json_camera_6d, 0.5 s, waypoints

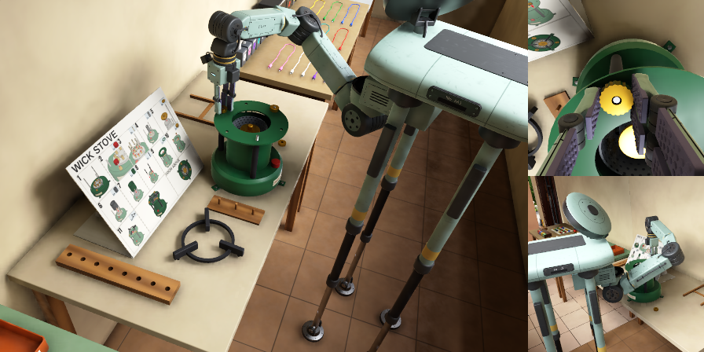R -126 -214 1284, -10 74 67, 64 -47 61, 27. Base. Camera 959, 10 -73 -67
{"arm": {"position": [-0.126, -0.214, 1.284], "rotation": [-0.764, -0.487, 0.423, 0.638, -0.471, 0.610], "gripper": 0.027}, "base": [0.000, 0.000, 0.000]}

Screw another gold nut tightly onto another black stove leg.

{"arm": {"position": [-0.126, -0.215, 1.285], "rotation": [0.233, -0.640, 0.733, 0.968, 0.228, -0.109], "gripper": 0.000}, "base": [0.000, 0.000, 0.000]}
